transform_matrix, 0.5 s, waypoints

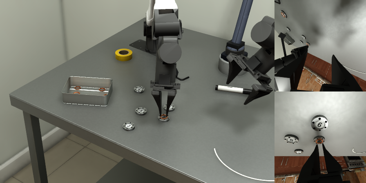R 395 5 26, 39 26 -88, -55 83 0, 14. L 262 163 98, 45 -46 -77, 21 89 -40, 75. Camera 1264 657 771, -64 -56 -53, -65 76 0
right matrix: -0.736 -0.551 0.393 0.395 -0.487 0.834 0.258 0.005 -0.470 -0.002 -0.883 0.026; gripper: 0.014
left matrix: -0.869 0.210 0.447 0.262 -0.019 0.890 -0.455 0.163 -0.494 -0.404 -0.770 0.098; gripper: 0.075

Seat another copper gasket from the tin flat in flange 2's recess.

right matrix: -0.730 -0.550 0.406 0.391 -0.480 0.835 0.268 0.004 -0.486 0.001 -0.874 0.022
left matrix: -0.870 0.211 0.446 0.262 -0.018 0.890 -0.456 0.163 -0.493 -0.404 -0.770 0.098
